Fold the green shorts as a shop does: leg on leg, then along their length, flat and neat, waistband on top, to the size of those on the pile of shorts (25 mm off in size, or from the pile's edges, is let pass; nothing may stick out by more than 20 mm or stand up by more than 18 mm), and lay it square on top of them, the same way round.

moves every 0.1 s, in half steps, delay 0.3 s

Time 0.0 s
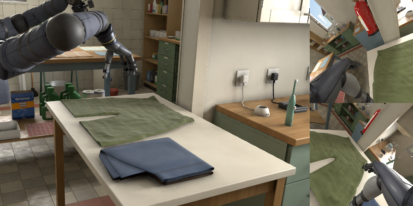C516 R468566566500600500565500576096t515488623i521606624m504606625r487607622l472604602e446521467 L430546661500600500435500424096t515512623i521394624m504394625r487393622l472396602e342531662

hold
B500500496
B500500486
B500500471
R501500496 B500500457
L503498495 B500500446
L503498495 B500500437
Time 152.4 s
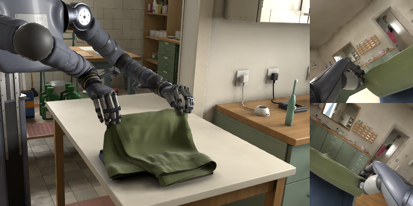C516 R474589498533588467542455421002t516541624i521558626m504557625r487551622l473554609e427527464 L528588526533566433463575555000t515457624i523444627m504441624r487449622l473448610e467568643

L500496500
hold
L500498500
hold
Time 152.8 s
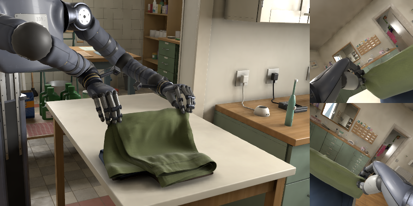C516 R475588497534588466541454421002t516541624i521558626m504557625r487551622l473554609e426527463 L529587525533566433463575555000t515457624i523444627m504441624r487449622l473448610e468568642

R498502501 L500500500
R498508501 L499508502
R497516503498500501500 L499516504
R495522505 L497522505
R495524505 L498524507502498501500
R493528506 L498526507
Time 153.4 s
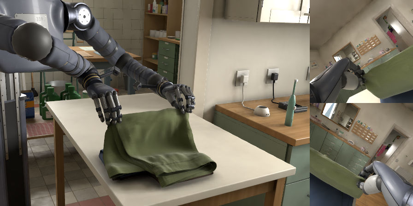C516 R475588497534588466541454421002t516541624i521558626m504557625r487551622l473554609e426528463 L529587525533566433463575555000t515457624i523444627m504441624r487449622l473448610e468568642

R494530508500500500500e504518514 L496526507502500501500
R492532510 L496528509502500501500
R493532512500500500500 L497530511502500501500
R491534513 L495532512505500503500
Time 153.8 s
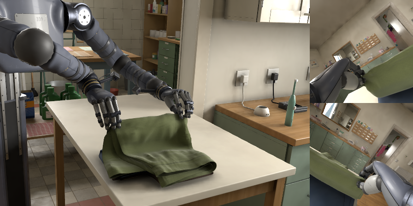C516 R474593498534587465541453422002t516541624i521558626m504557625r487551622l473554609e426532465 L528593527533567434462574556000t515457624i523444627m504441624r487449622l473448610e465571642

R489534513498500501500e503524520 L493532512
R489536513e507520525 L491534513505498503500
R488536518e504524524 L491536515505498503500
R488536518499500498500e504522524 L492534517505500503500
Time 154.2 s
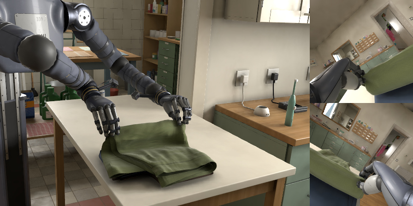C516 R473600501535587465541452422002t516541623i521558626m504557625r487551622l473554609e427536468 L527600529532569435462572558000t515457624i523444627m504441624r487449622l473448610e463572642

R488534518e505520526 L490532517
R486528518e505516526 L491526519502500501500
R487522520e504512524 L491522519
R486518518e504512522 L490516517
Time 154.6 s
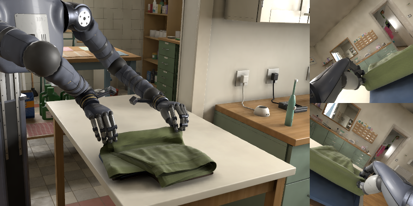C516 R471607504535586464541451423002t516541623i521558626m504557625r487551622l473554609e429540474 L525607532531571437460570560000t515457624i523444627m504441624r487449622l473448610e460573643

R488518518e503512520 L492516517
R488514516501500504500e505506517 L492512517
R488512516503500503500e504504514 L492512517
R488510516e501506510 L491508515
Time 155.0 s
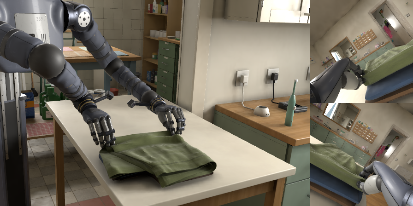C516 R469612508536586463540450423002t516541623i521558626m504557625r487551622l473554609e430542479 L522612536531573438460569561000t515457624i523444627m504441624r487449622l473448610e456574645

R490508515503500503500e501506510 L493506512
R491506513503500503500e502500508 L493504512
R490504511503500503500 L495502512
R494502508
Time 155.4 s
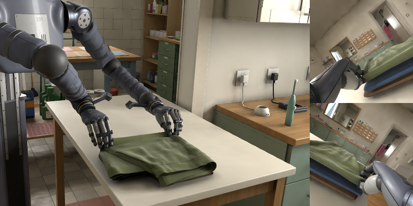C516 R467614512536586464541451423002t516541623i521558626m504557625r487551622l473554609e431543483 L520614541531573438460569561000t515457624i523444627m504441624r487449622l473448610e452575647

R495502505502500501500
hold
hold
hold
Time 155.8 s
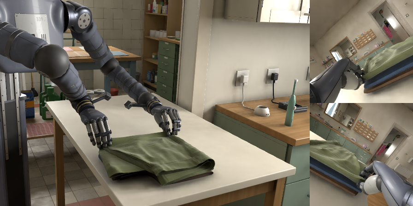C516 R466615514534587465541453422002t516541624i521558626m504557625r487551622l473554609e431543484 L519615543531573438460569561000t515457624i523444627m504441624r487449622l473448610e450574648

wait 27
R499502504502502501500 L501500504502500501500
R500504506 L503500505
R500504508 L504500507
R500504508 L503500505
R500502508 L503498505
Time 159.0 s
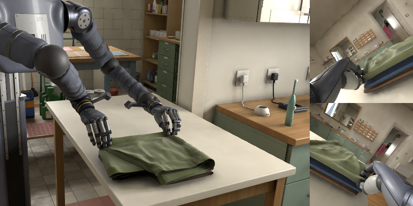C516 R466615514534587466541453422002t516541624i521558626m504557625r487551622l473554609e431543484 L519615543530573439460568561000t515457624i523444627m504441624r487449622l473448610e451574648

R500502508t501514495 L505498505
Rt500508497i500493497m500499499r500504500l499503500 Lt501491496i497509496m500499500r500496500l499496500
R499500502t499495500i500502499m500506500r500511500l499510500 Lt501506499i498498498m500495500r500489500l499490500
R498500501501500502500t499487501i500508500m500510501r500516500l500513500 L502498501t500516500i498490498m500493501r500484500l499488500
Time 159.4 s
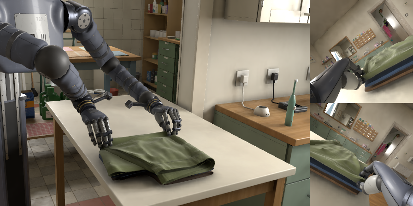C516 R466615515534587466540453421002t516541624i521558626m504557625r487551622l473554609e431544485 L520615544530573439460568562000t515457624i523444627m504441624r487449622l473448610e451573649

Rt499486501i500509500m500510501r500511500 Lt500517501i499489499m500494501r500488500l500488500
Rt499489500i500507500m500505500r500506500l501507500
Rt500496500i500503500 Lt500505500i500497500r500498500l501495500
hold
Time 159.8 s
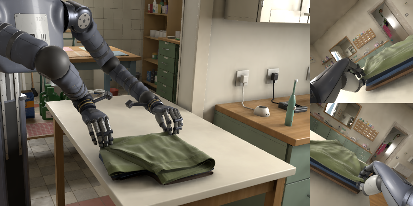C516 R466615516533588466541454421011t516535624i521561625m504562625r487562622l472563609e431544486 L520615545530573439460568562010t515463623i521440625m504436624r487439622l472439610e451573649

Rt500501500l500501500 Lt500501500
Ri500499500
R500498500 Lt500500501
L500498500
R500498500
L500498500
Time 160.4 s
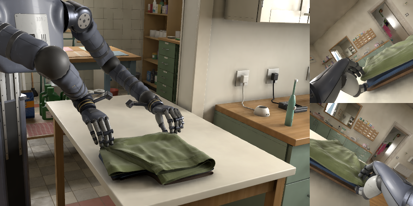C516 R466615516533588466541454421026t515526624i521568626m504567625r487568622l473570609e431544486 L520615545530573439459568562027t515474624i521432625m504433625r487432622l473430610e451573649

R500498500
L498498501
hold
hold
hold
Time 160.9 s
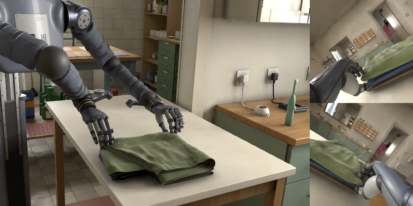C516 R466615516533588466541454421026t515526624i521567626m504567625r487568622l473570609e431544485 L520615545530573439459568561026t515474625i521432625m504433625r487432622l473430610e451572649

R499496502502498499500 L499498502
R497494505 L495496505
R496494507504500501500 L494496508
R494496510505500503500 L493496512
R495494512505500503500 L491496515
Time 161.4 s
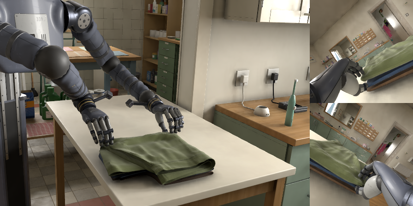C516 R466615516533588466541454421026t515526624i521567626m504567625r487568622l473570609e431544485 L520614545530573439459568561026t515474625i521432625m504433625r487432622l473430610e451572650

R495492512507500504500 L490494515
R494490510507500504500 L490494517e480498511
R494488510507500504500 L491492519e480496511
R494484508509500504500 L489492520e483490515
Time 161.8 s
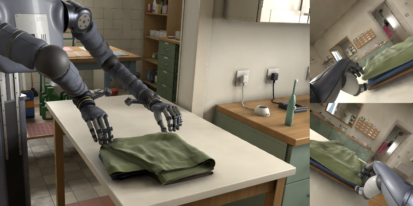C516 R465613519532590469542457420026t515526624i521567626m504567625r487568622l473570609e431543485 L519613547530573439459568561026t515474625i521432625m504433625r487432622l473430610e450571652

R496484507509500504500e496498485 L487492522
R496482507509500504500e495500483 L486492524
R496478507510500506500e495496483 L486492524
R497474503510500506500 L485490523
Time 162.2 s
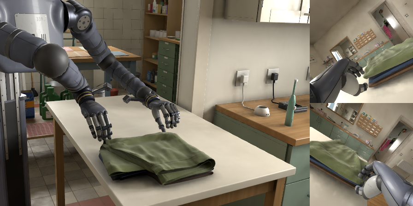C516 R464611521530592474543463418026t515526624i521567626m504567625r487568622l473570609e431542483 L517612551530573439459568561026t515474625i521432625m504433625r487432622l473430610e446569655

R499474502509500504500 L485490523
R499472502507500504500 L485492523
R499470502507500504500 L483492523
R499470502507500504500 L485492521
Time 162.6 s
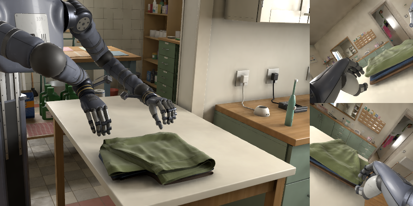C516 R463606523526595482545472415026t515526624i521567626m504567625r487568622l473570609e430541479 L513610557530573439459568562026t515474625i521432625m504433625r487432622l473430610e442566658

R498470501507500504500 L486490518
R498474501507500504500 L488492518
R500478500507500502500 L490494515
R500486500 L494496508
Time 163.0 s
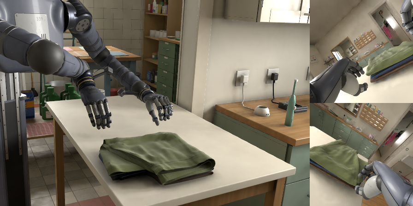C516 R462600523523597488545478414026t515526624i521567626m504567625r487568622l473570609e430538476 L510608562530573439459568562026t515474625i521432625m504433625r487432622l473430610e437563662

Re502492499
hold
L500500500
hold
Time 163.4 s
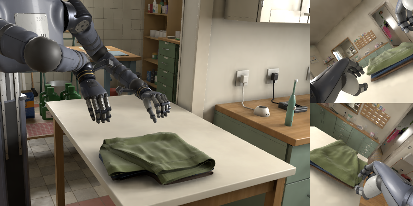C516 R462596524521597492546483413026t515526624i521567626m504567625r487568622l473570609e429537473 L508607565530573439459568561026t515474625i521432625m504433625r487432622l473430610e434561664

Lt515493499i501489501m500495502r500499500
Lt540476491i502464498m500479505r499488502l498496500
Lt549457476i504444486m500449499r497459499l495485499
Lt534445462i505441473m501426479r496443490l490462488
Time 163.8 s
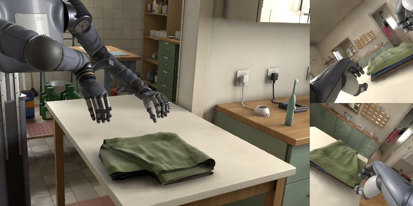C516 R462595524521597492546483413026t515526624i521567626m504567625r487568622l473570609e429536473 L508607565530573439459568561026t516474625i521432625m504433625r487432622l473430610e434561664

Lt500444458i503466480m501441473r496441474l490458480
Lt488464472i501486488l494470482
Lt491486488i500496496m500490490
Lt493496499i500495494r500496495l499493493
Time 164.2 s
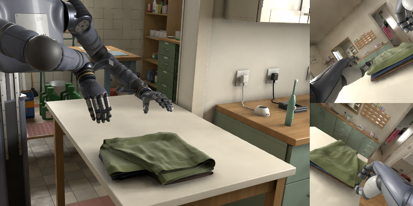C516 R462595524521597492546483413026t515526624i521567626m504567625r487568622l473570609e429536473 L508607565530573439459568561041t569433602i525374613m504378625r484392621l467411608e434561664

L499500498
L502504485504500501500r500499499
L503508472509502504500t499499499i501497497
L504510462514502505500t501500499
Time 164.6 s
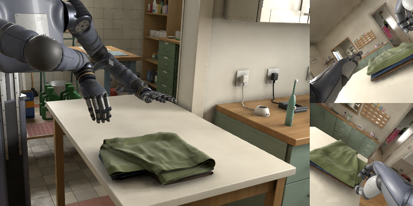C516 R462595524521597492546483413026t515526624i521567626m504567625r487568622l473570609e429536473 L508607565530573439459568561030t558397575i526358600m504347602r482356598l460379587e434561664

L506510459514502505500i501497496
L505512457514502505500t499500500
R500500500 L505514455516504504500t499500500i500500499
L505516455516504504500i500501501
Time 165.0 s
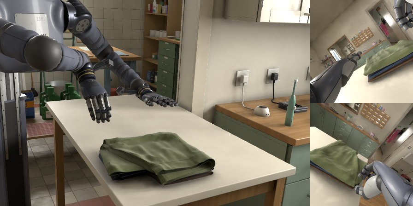C516 R462595524521597492546483413026t515526624i521567626m504567625r487568622l473570609e429536473 L509609558528579445458562567030t556396574i527357597m504346602r482355597l460378586e442560663

L507516457514502505500
L506518459514502505500
L505520464511502503500
L503522472509502502500
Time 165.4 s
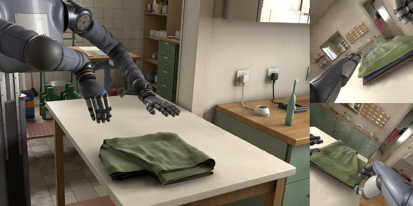C516 R462595524521597492546483413026t515526624i521567626m504567625r487568622l473570609e429536473 L510612549523585453458552574030t555396574i527357597m504346602r482355597l460378586e457557659

L501524479507502502500
L500524485504500501500
L502524491
L500524494501500498500
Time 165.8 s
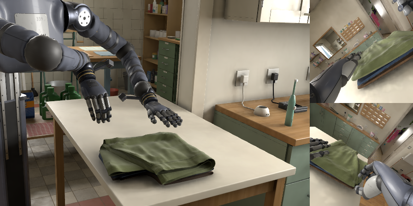C516 R462596524521597492546483413026t515526624i521567626m504567625r487568622l473570609e429536473 L511617543521589459458546578030t555396574i527357597m504346602r482355597l460378586e468556652

L501524496
L499522496
L501522498
L501522498
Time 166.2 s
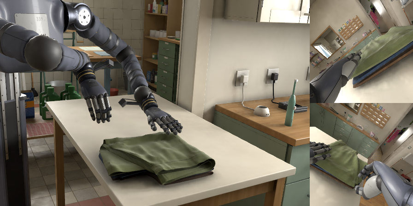C516 R462595524521597492546483413026t515526624i521567626m504567625r487568622l473570609e429536473 L511623541522590462458544579030t555396574i527357597m504346602r482355597l460378586e469560649

L499520498
L498516499
L500514500501500498500
L500508500
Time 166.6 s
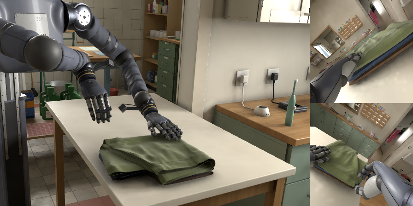C516 R462595524521597492546483413026t515526624i521567626m504567625r487568622l473570609e429536473 L511627540522590462458544579030t555396574i527357597m504346602r482355597l460378586e467563647

L500504500
hold
L500500500
hold
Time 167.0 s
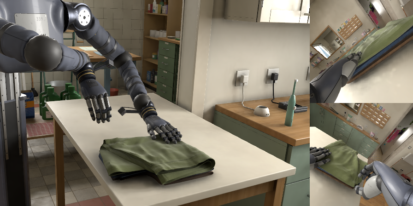C516 R462595524521597492546483413026t515526624i521567626m504567625r487568622l473570609e429536473 L511630540523590462459544580030t555396574i527357597m504346602r482355597l460378586e465566646

L500502500
L500506500
L500508500
L500508500
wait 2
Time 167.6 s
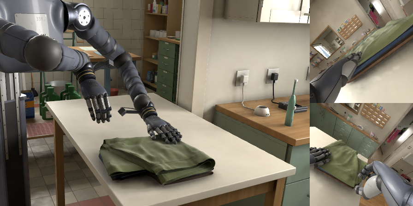C516 R462595524521597492546483413026t515526624i521567626m504567625r487568622l473570609e429536473 L511631540523590462459544580030t555396574i527357597m504346602r482355597l460378586e465566646

hold
L500500500i499500500
L500494500501500502500
L500486500m500501501
L498478499501500502500i500501501
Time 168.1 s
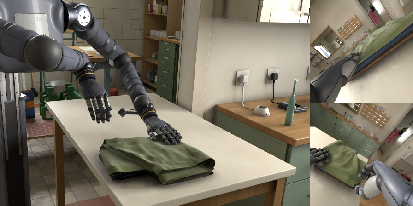C516 R462595524521597492546483413026t515526624i521567626m504567625r487568622l473570609e429536473 L511631540523590462459544580030t555396574i527356597m504346602r482355597l460378586e465567646

L497476497499500502500
L495476497499500502500m500500499
L493478498
L488482495
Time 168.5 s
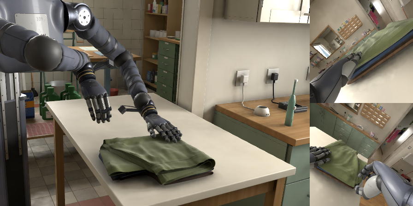C516 R462596524521597492546483413026t515526624i521567626m504567625r487568622l473570609e429536473 L511628540521590462458544580029t555396574i526357597m504347603r482355597l460378586e466565647

L484488494
L475490492
L466490488
L460492488
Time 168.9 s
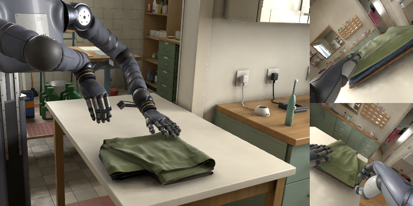C516 R462595524521597492546483413026t515526624i521567626m504567625r487568622l473570609e429536473 L509624539521590461458544579029t555396574i526357597m504347602r482355597l460378586e468562648

L457494486
L457496485e492510500
L455498487e491510498
L460498488e485514500
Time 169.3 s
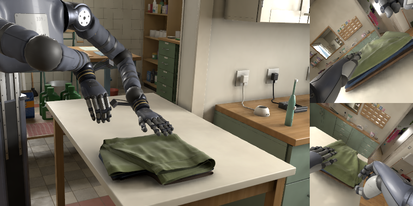C516 R462595524521597492546483413026t515526624i521567626m504567625r487568622l473570609e429536473 L503622537521590461458544579029t555396574i526357597m504347602r482355597l460378586e465563649

L464498489e485514498
L478498493e491508498
Le496502499
hold
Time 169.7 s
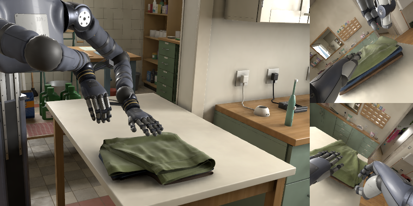C516 R462596524521597492546483413026t515526624i521567626m504567625r487568622l473570609e430536473 L492622534521590461458544579029t555396574i526357597m504347602r482355597l460378586e462566648

hold
R504498484501494502500t500498500i500502500m500502500r500502500l500502500e491502480 L512500491
R506494469501488502500t500496500i500504500m500504500r500504500l500504500e479506458 L525498483501502502500
R510492460500486500500e474502449 L529496478
